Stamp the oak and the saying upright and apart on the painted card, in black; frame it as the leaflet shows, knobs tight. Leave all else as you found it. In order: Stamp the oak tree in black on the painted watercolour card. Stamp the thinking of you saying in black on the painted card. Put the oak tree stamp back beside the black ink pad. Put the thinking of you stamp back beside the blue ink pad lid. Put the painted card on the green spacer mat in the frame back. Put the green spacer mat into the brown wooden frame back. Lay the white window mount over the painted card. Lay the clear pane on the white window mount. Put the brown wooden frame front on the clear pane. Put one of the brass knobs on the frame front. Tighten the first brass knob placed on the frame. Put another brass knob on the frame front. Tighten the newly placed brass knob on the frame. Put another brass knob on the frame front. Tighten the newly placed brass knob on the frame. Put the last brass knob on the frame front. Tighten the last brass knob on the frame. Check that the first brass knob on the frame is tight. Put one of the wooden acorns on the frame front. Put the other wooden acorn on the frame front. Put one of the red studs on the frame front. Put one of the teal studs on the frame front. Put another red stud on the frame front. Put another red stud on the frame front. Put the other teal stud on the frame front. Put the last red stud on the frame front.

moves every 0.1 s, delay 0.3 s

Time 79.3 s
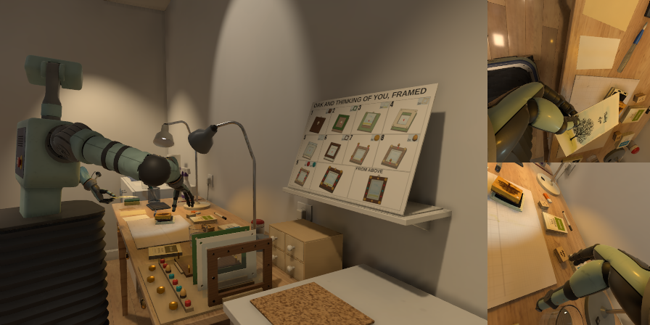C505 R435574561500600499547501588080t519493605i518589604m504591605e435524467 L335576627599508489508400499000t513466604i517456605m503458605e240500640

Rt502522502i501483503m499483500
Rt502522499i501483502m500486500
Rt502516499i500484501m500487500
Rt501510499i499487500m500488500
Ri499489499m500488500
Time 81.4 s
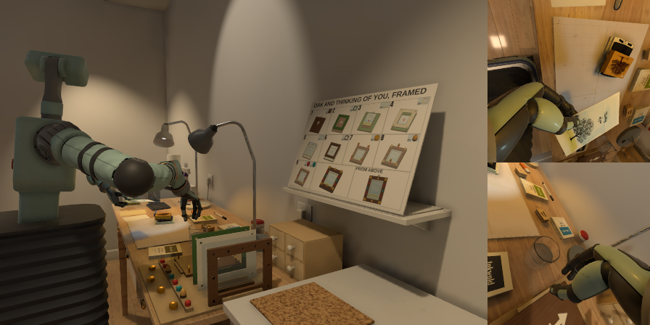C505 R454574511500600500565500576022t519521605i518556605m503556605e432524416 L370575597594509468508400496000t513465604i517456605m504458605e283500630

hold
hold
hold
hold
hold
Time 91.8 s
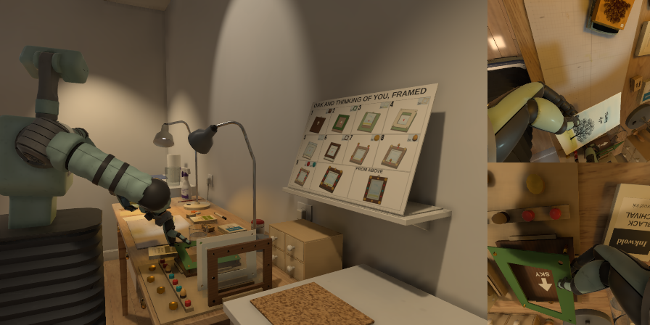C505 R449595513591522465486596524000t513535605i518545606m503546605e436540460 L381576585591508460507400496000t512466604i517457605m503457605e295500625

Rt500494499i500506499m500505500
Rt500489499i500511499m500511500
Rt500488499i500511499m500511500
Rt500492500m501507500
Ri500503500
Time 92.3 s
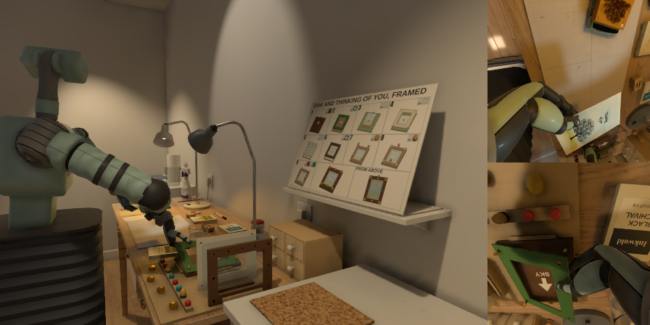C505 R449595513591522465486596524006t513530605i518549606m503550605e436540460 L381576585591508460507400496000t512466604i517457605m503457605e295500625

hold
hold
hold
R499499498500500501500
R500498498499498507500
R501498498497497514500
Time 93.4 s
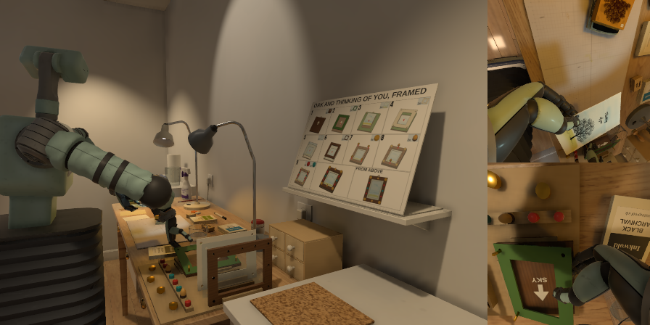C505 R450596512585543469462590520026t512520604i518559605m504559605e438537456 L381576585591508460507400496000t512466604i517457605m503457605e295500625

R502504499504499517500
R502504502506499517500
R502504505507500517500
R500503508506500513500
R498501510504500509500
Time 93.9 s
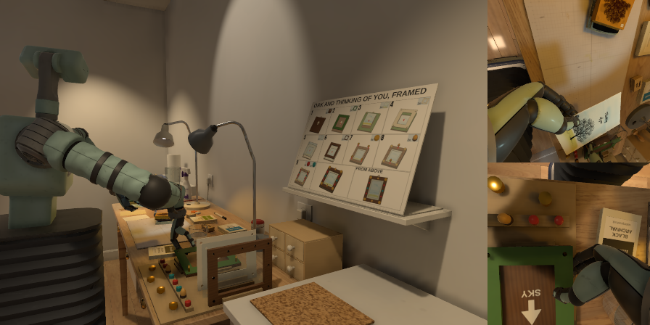C505 R450600513566571475434571524026t512520604i518559605m504559605e439537450 L381576585591508460507400496000t512466604i517457605m503457605e295500625

R497499511502500505500
R497499510501500502500
R498499506
hold
hold
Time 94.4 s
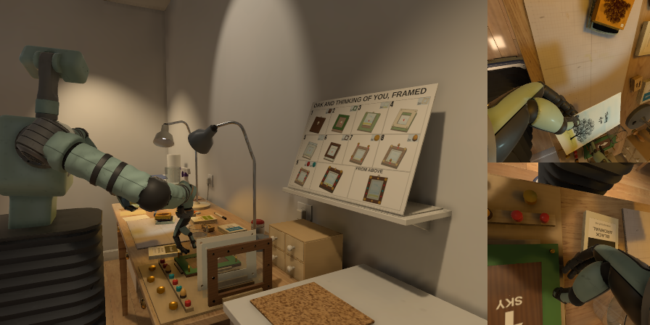C505 R450601519554582480424558529026t512520604i518559605m504559605e438539453 L381576585591508460507400496000t512466604i517457605m503457605e295500625

hold
R500484498500502501500 L510498490501500500500
R500471497500506502500 L521498480503501501500
R501472493501516504500 L528499472504501503500
R502478487501525506500 L532499467504501503500
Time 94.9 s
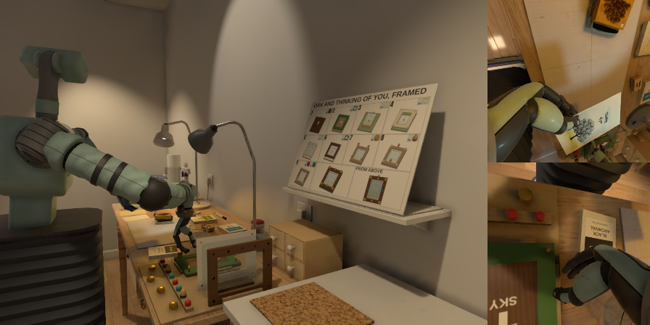C505 R449598519553582479424557530026t512520604i518559605m504559605e439537453 L383575583591508460507400496000t512466604i517457605m503457605e297501626

R501485480502529508500 L534499464505502503500m500504498
R501490476503529507500 L535498464505502504500
R500495474504529507500 L535498464505501504500
R500497474505529507500e495502466 L535498464505501503500
R500497473505529506500e492502464 L535498465505501502500
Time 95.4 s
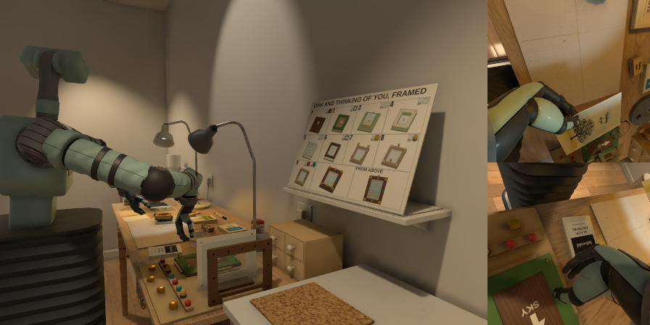C505 R449588511531588463439548563026t512520604i518559605m504559605e442530443 L401576566589517458512402487000t512466604i517457605m503457605e321517629

R500498473505529505500 L535498465505501503500
R500498473506529504500 L535499465505501503500
R500498473507529504500 L534499466504501503500
R500498473507529503500 L534498466504501503500e547506469
R500498472507529502500 L534498466505501502500
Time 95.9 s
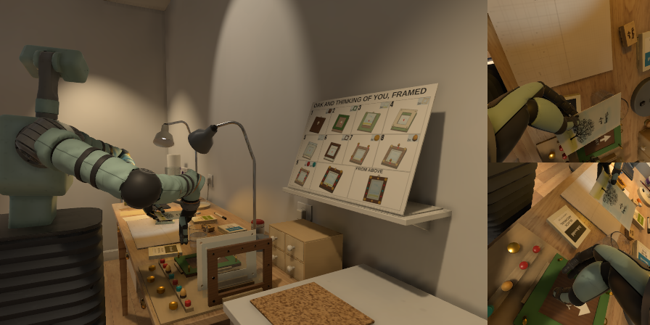C505 R449588497500593464480535591026t512520604i518559605m504559605e437530422 L421576546587526458517404478000t512466604i517457605m503457605e353527619

R499497472507529501500 L535498466505501502500
R498497473507529500500 L534499466504501503500
R498498473507529500500 L533503466504502503500
R498498473507528499500 L531508467505502502500
R497498474507528498500 L527517469505501502500
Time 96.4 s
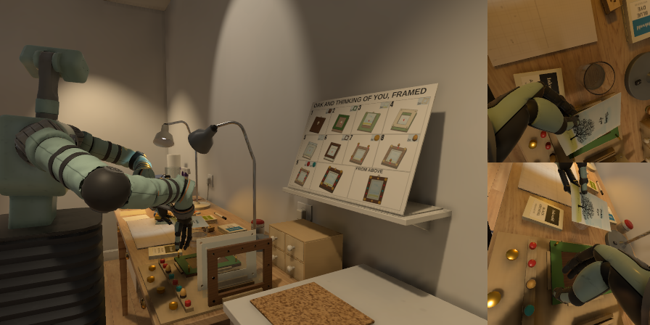C505 R448587482481597484533522592026t512520604i518559605m504559605e426525399 L441577527584534458522408469000t512466604i517457605m503457605e378528599

R497498477506526497500 L522524472504501503500
R497498487504515498500 L515524478503501502500
L508521486
R499499501 L503513494
hold
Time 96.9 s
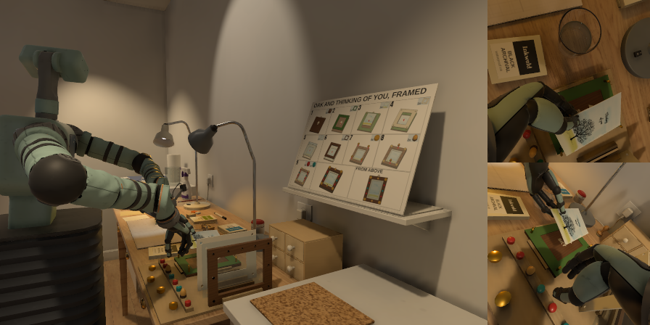C505 R448587470482598505572510569026t512520604i518559605m504559605e414518386 L455588509581542459526412461000t512466604i517457605m503457605e389530576

L498500501500500500500
L498499501
hold
L499498501
hold
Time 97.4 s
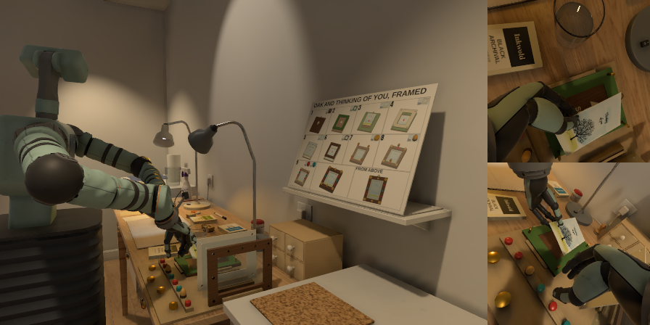C505 R448587470482598505572510569026t512520604i518559605m504559605e414518386 L456591507581542459526412460000t512466604i517457605m503457605e389532573

hold
R498498501
R498498502 L499498501
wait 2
Lt499492497m501505497
Rt508504500i500507501m500502501
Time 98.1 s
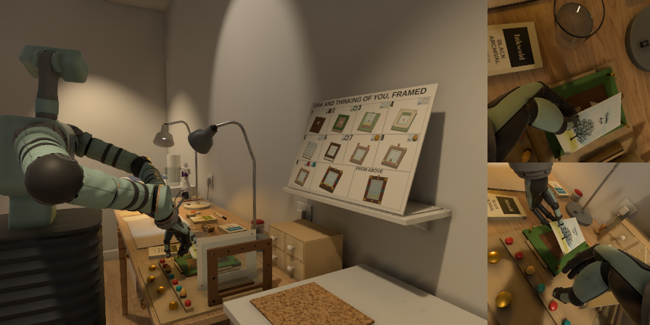C505 R448587470482598505572510569026t512520604i518559605m504559605e414519386 L456591508581542459526412460000t512466604i517457605m503457605e389532573

Rt530518495i501524499m500514504
Rt542534483i503546489m500539501
Rt536548470i504548481m500560485
Rt508552462i503538478m500551480
Rt492539470i502518487m500529484
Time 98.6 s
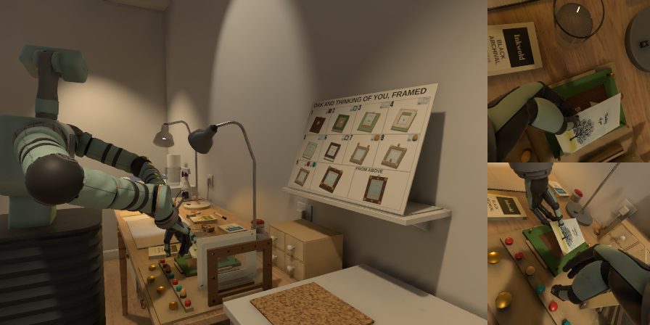C505 R448587470482598505572510569028t530528604i518573606m503566608e414519386 L457591508581542459526412460000t512466604i517457605m503458605e389532573

Rt492520483i501508493m500511492
Rt496507493i501504496m500506495
Rt496503498m500505495
R501503506t496502500 L498503501502500499500
R504508513 L498508502504501497500
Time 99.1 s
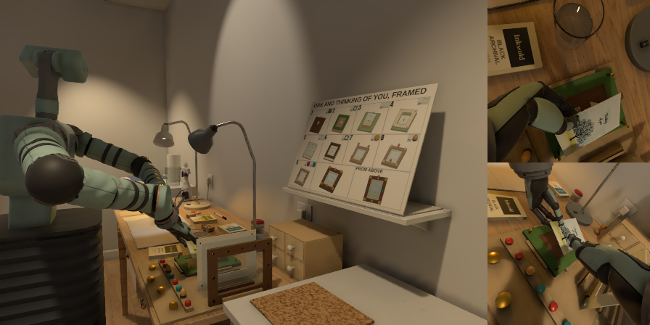C505 R448587470482598505572510569023t551585563i522618584m503625590e414519386 L457591508581542459526412460000t512466604i517457605m503458605e389532573

R507512518 L499511502505501497500
R509515521 L499511501505501497500
R509518521 L499510501504500498500
R508519520 L498510501502500499500
R505520515 L498506500501500499500
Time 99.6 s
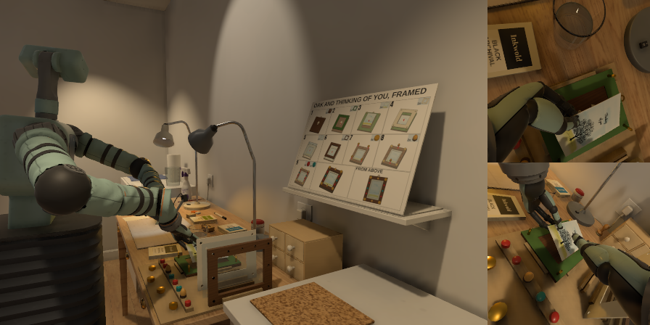C505 R450592476481598504571510569024t547587562i523620582m503629586e418528392 L456595508582542461523414455000t512466604i517457605m503458605e389535570

R501520508
R500517503
R499512501
R499507501
R499502500
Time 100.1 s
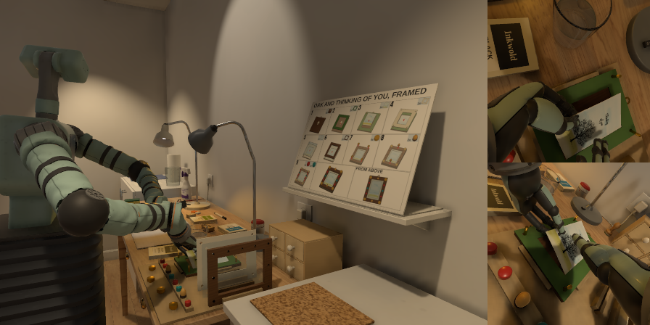C505 R454603484481598504571511569024t547587562i523620582m503629586e419539400 L456599508583542462521415452000t512466604i517457605m503458605e388536569

hold
Ri499499500
Rm500499501 Lt500491497m500503498
Ri499500500
Ri499500500m500498502 Lt500500499i500501500m500501500
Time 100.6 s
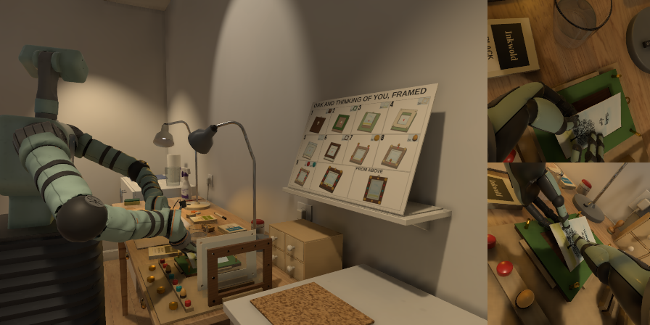C505 R454606484482598505572509569025t547587562i523621581m504630584e418541400 L456599508583542462521415452000t512466604i517457605m503458605e388536569

Lt501504500i500501500
Rm500497503 Lt502503500i500501500m500501500
Lt502504500
Ri500499501 Lt500505500
Rm500497503 Lt498506500
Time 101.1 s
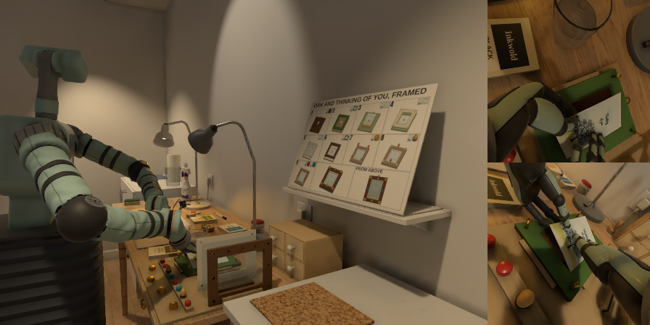C505 R454606484483598505572509569025t547587562i522621581m504630584e418541400 L456599508583542462521415452000t513469604i517456606m503458605e388536569

Rm500497504 Lt497507501
Ri500499502 Lt497508501
Lt498508501
Ri501499501 Lt499506500
Ri501500500 Lt499504500
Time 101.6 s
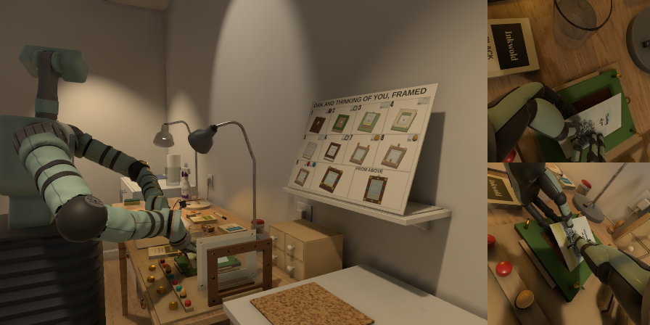C505 R454606484483598505572509569025t547587562i522620581m504630585e418541400 L456599508583542462521415452007t512477605i517456606m503458605e388536569

Rm500497504
hold
L499498501
Rm500495505 L497498505
Rm500495505 L494498510e496503510
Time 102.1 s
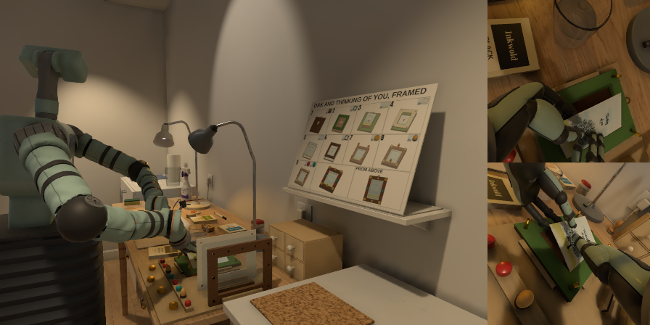C505 R454606484483598506572509569025t547587562i523621581m504630585e418541400 L456599508583542462521415452013t510483605i517456606m503458605e388536569

L493498512
Rm500497503 L493496512
Rm500497503 L494489511
L493480508
R499499500m499500500 L486473508
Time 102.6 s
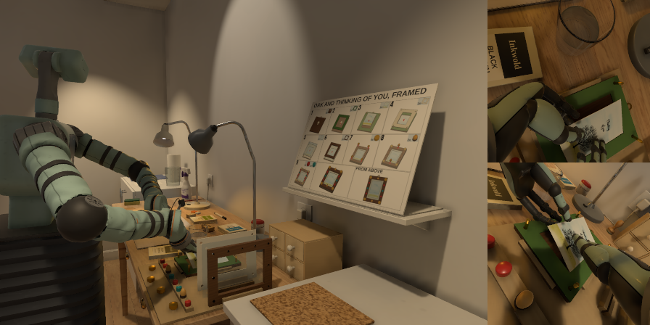C505 R454606484483598505572509569024t547587562i523620582m504628586e418541400 L454599513583542462521415452013t510483605i517457605m503458605e386537574

R498500500 L477470511t500501500
R498501500m499500500 L473473511
R499502500 L474478509
L484487505
L495495502
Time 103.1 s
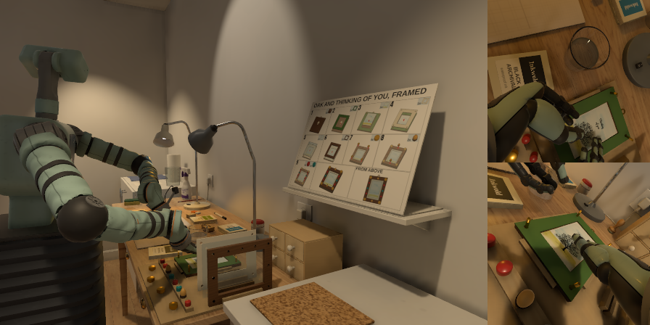C505 R454607484482598505572510569024t547587562i523620582m504628586e418541400 L445586518583542462521415452013t510483605i517457605m503458605e385530586

hold
R499500501 L499499500
hold
Rm498498502
R499498500 L498499502
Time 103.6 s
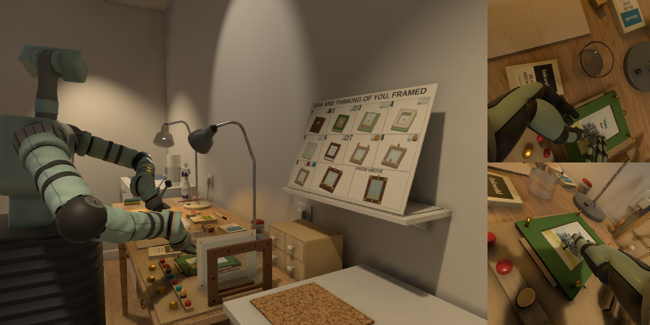C505 R454607484482598505572509569025t547587562i523620582m504629585e418541400 L441583520583542462521415452014t510484605i517457605m503458605e384528588

R499489500498499500500m498498503 L492497511500497500500
R499477500497497499500 L483496522500493500500
R499466500495488494500m500500501 L476495532500491500500
R498460499493479488500m501501499 L471494539500489500500
R499458496493475485500 L471494542500487500500e477499529
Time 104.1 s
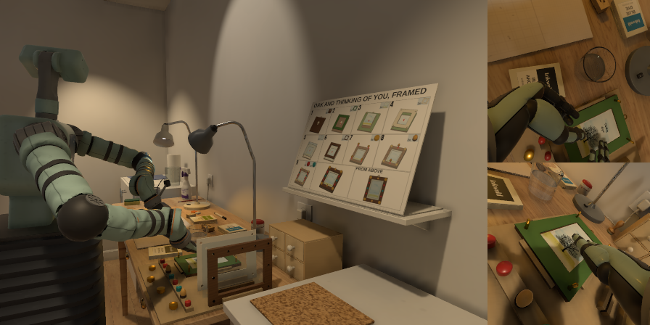C505 R454603484483599503570510570024t547587562i523620582m502628587e419538399 L437582525584542466523415453014t510484605i517457605m503458605e382528592

R500459493494474484500m501502497 L473496544500487500500e474499529
R502460493496474484500m501502498 L476498545501487500500e473496528
R506460493497474483500 L479499546501487500500
R512462493499474483500 L482500547500487500500
R517465493501474483500m500501498 L484501549500487500500
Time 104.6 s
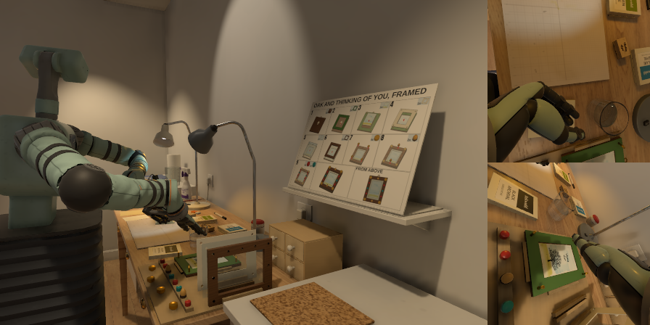C505 R456581481514599491534504594024t547587562i523620582m504628587e423521394 L423580549590542486533415460014t510484605i517457605m503458605e369526609

R521471491503474484500m500500499e493476491 L486502549501487500500
R526478488504475484500m500499501e492486492 L487502548501488500500
R526486480506475484500e487499489 L487502547500488500500
R522495472507476485500e483513487 L488502544500488500500
R518500468507479487500e482523488 L490502538500490500500
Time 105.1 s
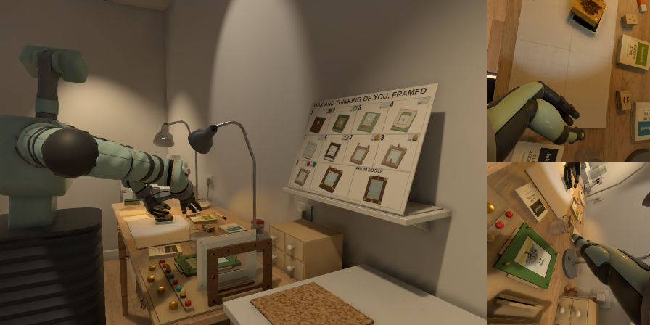C505 R467564477545589509485498599025t547587562i523620582m504630584e419506388 L415581576591541508542415469014t510484605i517457605m503458605e351521622

R513503468507482489500 L492501532500492500500
R507503477505487493500 L494500521501494500500
R502502490502494497500 L497500509
hold
hold
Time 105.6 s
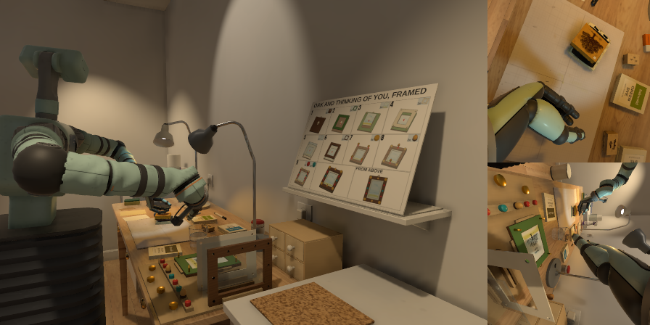C505 R477563462555575538449493586024t547587562i523620582m504629586e411516383 L410583596588541523546415476014t510484605i517457605m503458605e340516627

hold
R498499500
hold
hold
hold
L499499499
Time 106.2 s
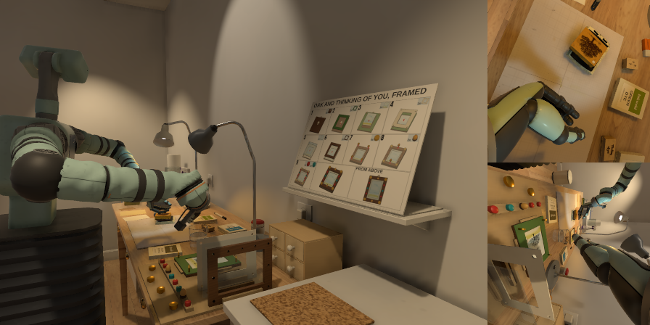C505 R477563462555574539448493585024t547587562i523620582m504629586e410517383 L410583596588541524547415476014t510484605i517457605m503458605e340516627

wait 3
Rt504498501i499498501 L499499500
Rt517482511i498491509m500494506
Rt517457527i497484515m499484513
Rt497433539i496477518m499473517
Rt461421533i497477514m500472513
Rt451437518i498483509m500476507
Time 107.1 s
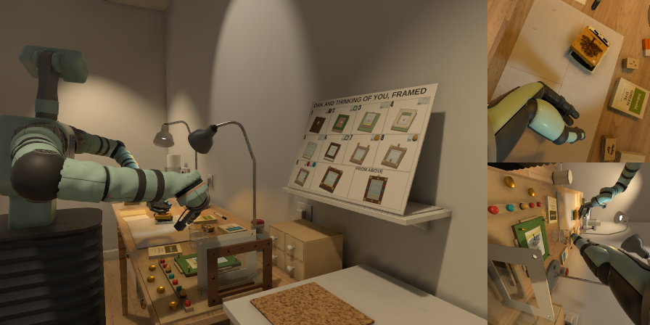C505 R477563462555574539448493585028t556580567i522616586m504626589e410517383 L410583596588541524547415476014t510484605i517457605m503458605e340516627

hold
Rt481483497m500493501
Rt493497499m500499501
Rt499510501i500497501m500487501
Rt502522502i500487503m500483501
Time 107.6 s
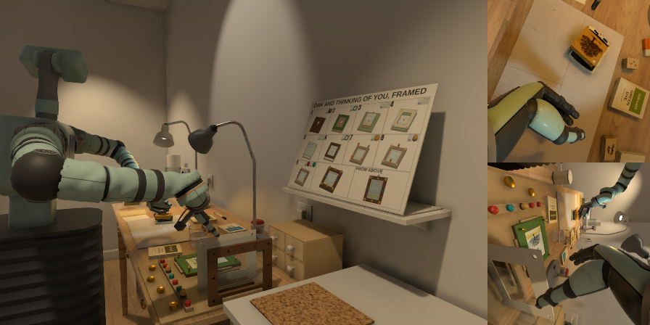C505 R477563462555574539448493585080t518493605i518590604m503591605e410517383 L410583596588541524547415476014t510484605i517457605m503458605e340516627

Rt502523502i500483504m500483501
Rt502521499i500483503m500486500
Ri500485501m500487500
Ri500492500m500487499
Ri500494500m500489499
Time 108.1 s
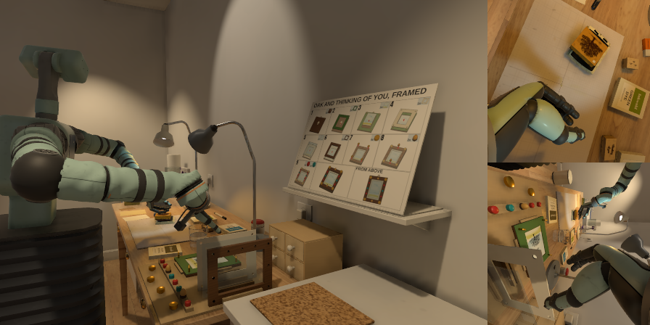C505 R477563462555574539448493585051t516511606i518576607m504574606e410517383 L410583596588541524547415476014t510484605i517457605m503458605e340516627

Rt500501500i500495499
hold
Ri500497499
Ri500496499
Ri500496498
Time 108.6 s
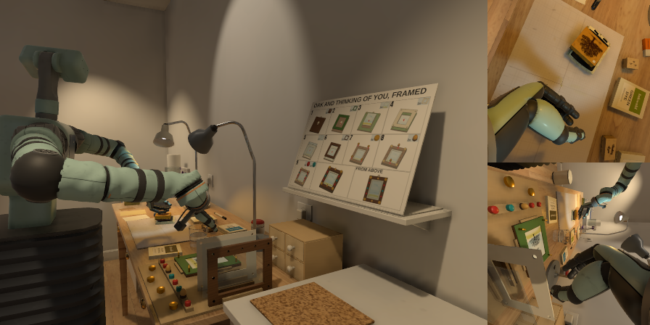C505 R477563462555574539448493585026t517521605i518562608m504558605e410517383 L410583596588541524547415476014t510484605i517457605m503458605e340516627

Rt498501500
R498506501t496501500i500498499
R497517502500501499500t496501500
R498522502
R498522501
R498515501
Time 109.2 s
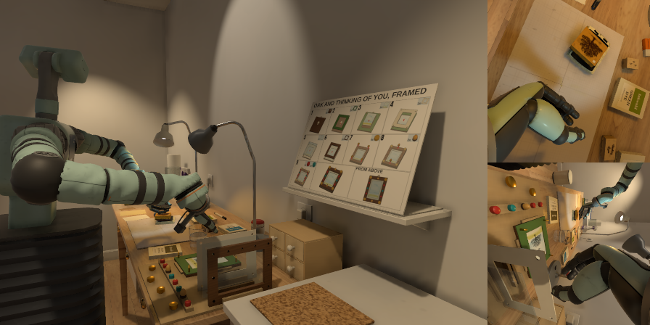C505 R477567462555574539449494586022t514522605i518557605m504557605e410520383 L410583596588541524547415476014t510484605i517457605m503458605e340516627

R499505500
R499500500500500500500
hold
Rt500501500m500499500
Rt500505500i500495500m500495500
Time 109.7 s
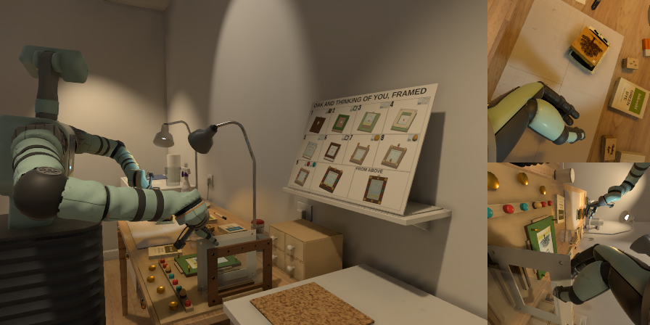C505 R477575463555574539449494586022t513522605i518556605m504557605e410525385 L410583596588541524547415476014t510484605i517457605m503458605e340516627

Rm500495500
Rt500505500i500495500m500495500
Rt500505500i500495500m500495500
Rt500505500i500495500m500495500
Rt500505500i500495500m500495500
Rt500505500i500494500m500494500
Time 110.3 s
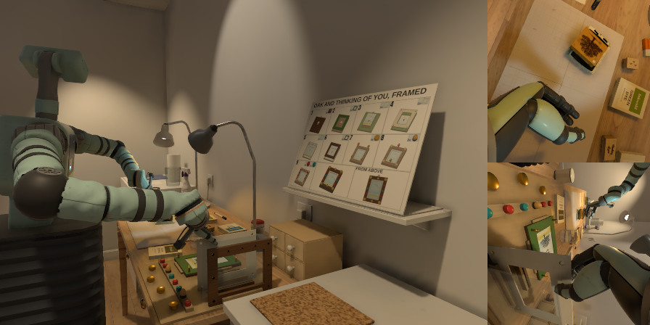C505 R477575463555574539449493586010t513528605i518551605m504551605e410525385 L410583596588541524547415476014t510484605i517457605m503458605e340516627

R499498500t500505500i500494500m500494500
Rm500497500
Rt501513495i499492496m500497497
Rt503524488i498486492m500493495
Rt504531482i498481489m501490494
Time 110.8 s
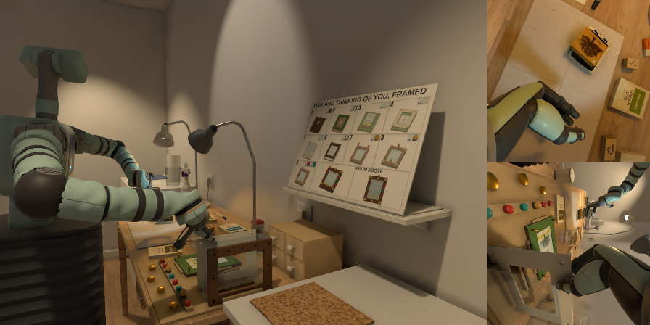C505 R477574463555574539449493586000t513532605i518544606m503545606e410525385 L410583596588541524547415476014t510484605i517457605m503458605e340516627

Rt504529483
R499491500i496480489m501489494
R498480500
R498474500e502480496
R499472500
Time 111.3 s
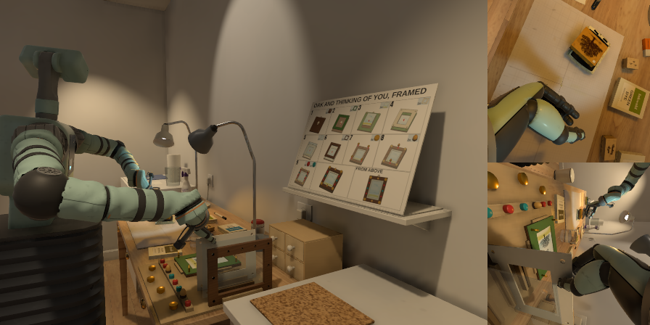C505 R477573463555574539449493586000t514536604i518544605m506545605e410524384 L410583596588541524547415476014t510484605i517457605m503458605e340516627

R499478500
R499490500
R499497500
hold
Rm497488493
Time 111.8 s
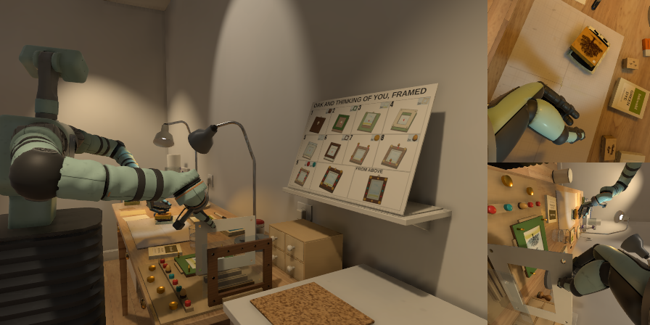C505 R476562463555574538449494586000t514536604i518544605m507544605e410516383 L410583596588541524547415476014t510484605i517457605m503458605e340516627

hold
hold
R494497508497500498500t505529484m501490495
R487495521491501495500
R480496532486502491500
